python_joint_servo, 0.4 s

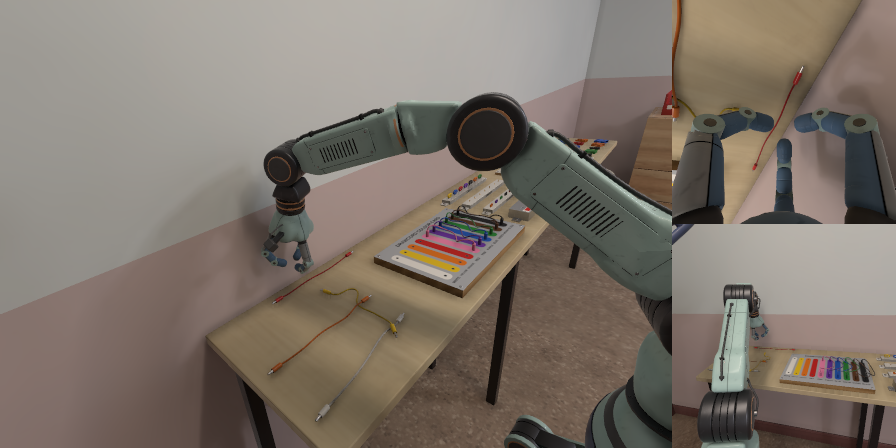R joints -20 32 61 -9 65 28, 618 196 87, 18 0 -98, 98 -10 18, 26, tips 0 -21 133, 18 11 132, -18 11 133. Torso joints 87. Base. Camera 53 584 495, 66 -62 -42, -72 -69 -9
arm.servo_j([-0.347, 0.564, 1.063, -0.152, 1.134, 0.488])
arm.gripper.move(0.026)
arm.move_thumb(0.000, -0.021, 0.133)
arm.move_index(0.018, 0.011, 0.132)
arm.move_middle(-0.018, 0.011, 0.133)
torso.move(0.087)
base.move(0.000, 0.000, 0.000)

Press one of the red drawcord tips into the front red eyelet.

arm.servo_j([-0.405, 0.664, 0.979, -0.187, 1.106, 0.458])
arm.move_thumb(0.000, -0.022, 0.133)
arm.move_index(0.018, 0.011, 0.133)
arm.move_middle(-0.018, 0.010, 0.133)
